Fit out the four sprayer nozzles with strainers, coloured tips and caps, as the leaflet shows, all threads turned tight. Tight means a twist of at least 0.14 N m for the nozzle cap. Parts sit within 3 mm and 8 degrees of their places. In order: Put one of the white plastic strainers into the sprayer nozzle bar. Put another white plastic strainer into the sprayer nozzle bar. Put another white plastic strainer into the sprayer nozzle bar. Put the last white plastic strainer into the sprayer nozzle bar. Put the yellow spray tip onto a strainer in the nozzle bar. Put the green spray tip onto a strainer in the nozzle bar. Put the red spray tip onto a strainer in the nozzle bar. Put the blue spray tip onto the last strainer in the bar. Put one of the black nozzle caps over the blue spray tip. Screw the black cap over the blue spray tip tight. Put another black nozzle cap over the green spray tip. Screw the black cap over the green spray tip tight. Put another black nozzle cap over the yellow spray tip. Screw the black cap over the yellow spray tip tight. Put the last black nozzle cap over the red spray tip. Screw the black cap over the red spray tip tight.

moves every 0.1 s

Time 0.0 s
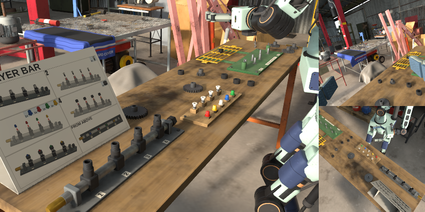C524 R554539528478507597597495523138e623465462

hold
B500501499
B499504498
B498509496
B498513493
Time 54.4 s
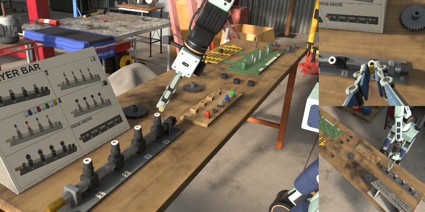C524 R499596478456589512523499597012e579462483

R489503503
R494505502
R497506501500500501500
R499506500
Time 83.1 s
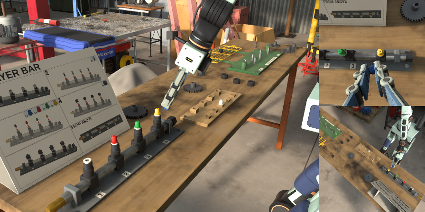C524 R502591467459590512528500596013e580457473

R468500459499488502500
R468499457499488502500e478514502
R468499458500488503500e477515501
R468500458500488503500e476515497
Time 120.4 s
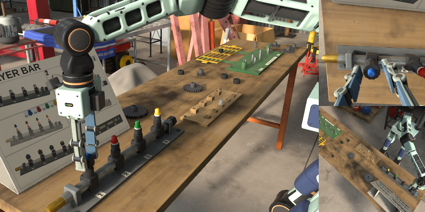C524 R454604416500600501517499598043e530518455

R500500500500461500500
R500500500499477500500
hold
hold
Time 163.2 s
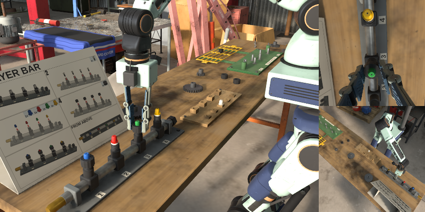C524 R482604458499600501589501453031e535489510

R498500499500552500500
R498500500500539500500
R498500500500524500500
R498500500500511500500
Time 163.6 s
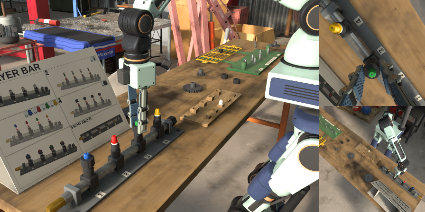C524 R482604458499600501556501417031e537485505

hold
hold
R497500500500515500500e500500499
R497500500500532500500
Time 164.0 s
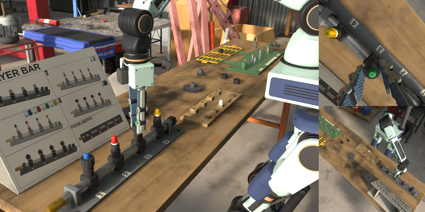C524 R482604458499600501545501411031e537485504

R497500500500544500500
R497500500500551500500
R497500500500555501500
R497500501500556501500e506492485
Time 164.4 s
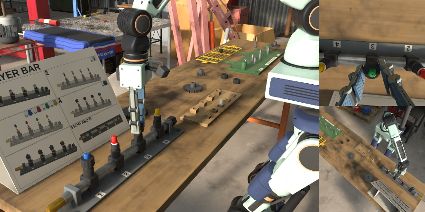C524 R482604457500600501464501407031e539482497

R497500501500556501500
R498500501501554501500
R499500500501548501500
R500500499501540500500
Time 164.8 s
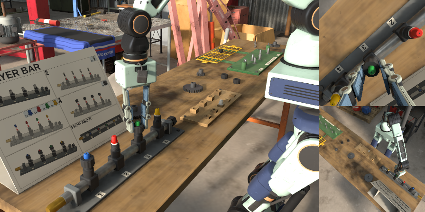C524 R481604458500600501411500455032e541479490

R500500498499523500500
R499500498499509500500
hold
hold
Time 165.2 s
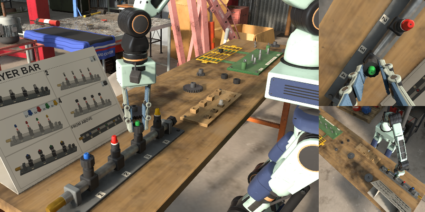C524 R481604458500600501405500468031e541479489

R499500498500500501516
hold
hold
hold
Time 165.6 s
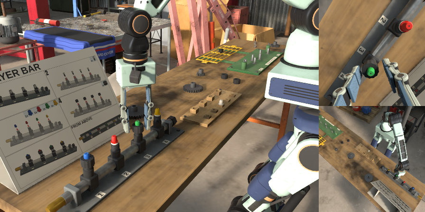C524 R481604458499600501405500468047e542479488

hold
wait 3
R500493500500498500509
R501486501500495500500
R504479507500490500500e509489513
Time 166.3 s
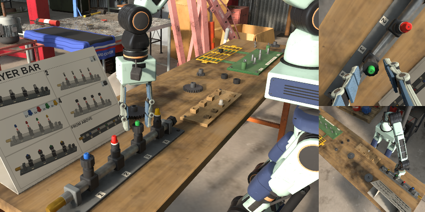C524 R481601458499600501406500465055e543477489

R509477514500485500500
R517482525500482499500
R523491533500482499500
R526496538500482500500
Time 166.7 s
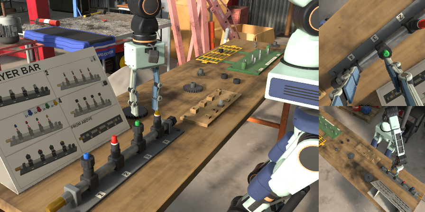C524 R488594468499600501418500443056e550469498

R528498541500482500500
R529499542500482499500
R529500542500482499500
R528500542500482499500
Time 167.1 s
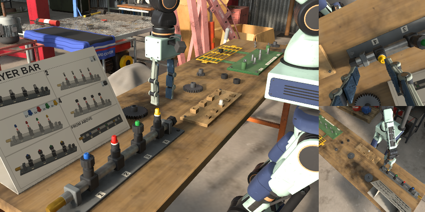C524 R501593486499600500437500422056e560462508

R528500541501482499500
R528500541501482499500e522490522
R529500542500481499500
R528500543500482500500
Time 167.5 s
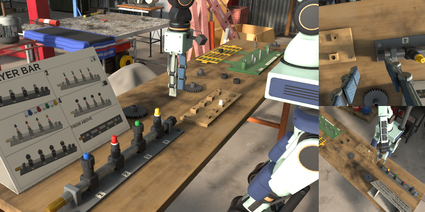C524 R514593504500600501461500408056e570458518

R528500542500482500500
R529499542501481500500
R529500542501481499500
R528500541500482499500
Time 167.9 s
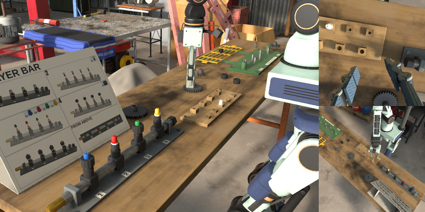C524 R525593520499600501485500401056e582455524

R528500542500482499500
R529500543501481500500
R529500543501481500500
R528500541501482500500
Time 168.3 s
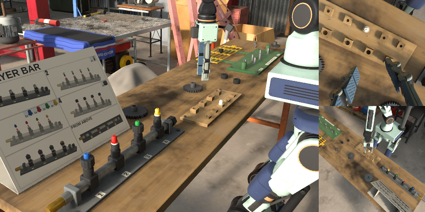C524 R540593541499600500516500401056e592454530

R528500542501482499500
R529500542501481499500
R528500542501481500500e524504517
R529500543501481500500
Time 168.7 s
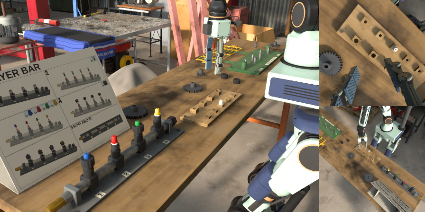C524 R552593559500600500543501410056e603455536

R529500542500482499500
R528500542501482499500
R528502541501482500500
R528506540501481500500
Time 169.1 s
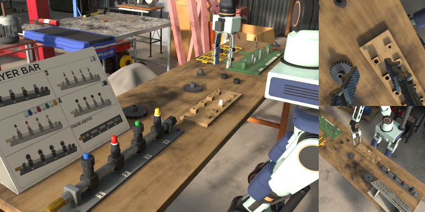C524 R566594577500600500566500425056e614458544

R526509539501482500500
R525514538501482500500
R525518536501482500500
R524523536501481499500
